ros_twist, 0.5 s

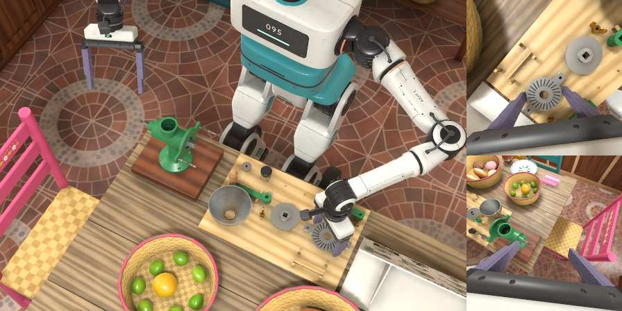R 477 -293 279, 43 25 -87, 44 -90 -5, 128. L 438 371 26, 0 0 -100, -53 -85 0, 98. Base. Camera 1127 524 1664, -41 -27 -87, -55 84 -1

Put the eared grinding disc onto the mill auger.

right_twist: {linear: {x: 0.000, y: 0.000, z: 0.000}, angular: {x: 0.00, y: 0.00, z: 0.00}}
right_gripper: {position: 0.128}
left_twist: {linear: {x: 0.000, y: -0.003, z: 0.021}, angular: {x: 0.00, y: 0.00, z: 0.00}}
left_gripper: {position: 0.077}
cmd_vel: {linear: {x: 0.000, y: 0.000}, angular: {z: 0.000}}
